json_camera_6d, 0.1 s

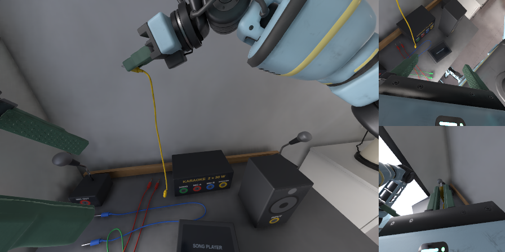R -125 -136 278, -88 27 38, 22 -47 85, 11. L -114 42 122, 53 53 66, 62 30 -73, 110. Base. Camera 1362, 0 -88 -48
{"right": {"position": [-0.125, -0.136, 0.278], "rotation": [-0.415, -0.836, -0.359, 0.220, -0.474, 0.852], "gripper": 0.011}, "left": {"position": [-0.114, 0.042, 0.122], "rotation": [0.585, -0.792, 0.172, 0.616, 0.296, -0.730], "gripper": 0.110}, "base": [0.000, 0.000, 0.000]}

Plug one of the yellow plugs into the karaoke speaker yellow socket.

{"right": {"position": [-0.125, -0.136, 0.278], "rotation": [-0.415, -0.836, -0.359, 0.219, -0.475, 0.852], "gripper": 0.000}, "left": {"position": [-0.114, 0.042, 0.121], "rotation": [0.585, -0.793, 0.171, 0.616, 0.297, -0.730], "gripper": 0.110}, "base": [-0.001, 0.006, -0.120]}
